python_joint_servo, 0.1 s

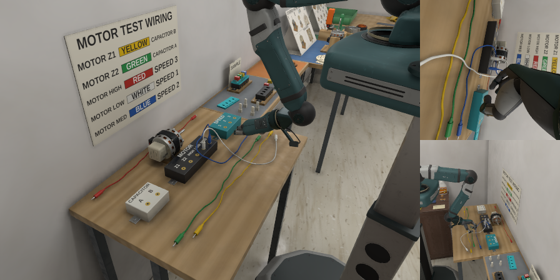R joints -12 90 125 -94 -60, 414 53 915, 64 -40 -66, 56 83 4, 9, tips 17 30 106, 18 64 108, 6 44 74. Torso joints 925. Camera -113 794 1492, 57 -60 -56, -72 -69 0
arm.servo_j([-0.210, 1.565, 2.177, -1.646, -1.047])
arm.gripper.move(0.009)
arm.move_thumb(0.017, 0.030, 0.106)
arm.move_index(0.018, 0.064, 0.108)
arm.move_middle(0.006, 0.044, 0.074)
torso.move(0.925)

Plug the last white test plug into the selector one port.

arm.servo_j([-0.043, 1.561, 2.196, -1.570, -0.943])
arm.move_thumb(0.018, 0.030, 0.106)
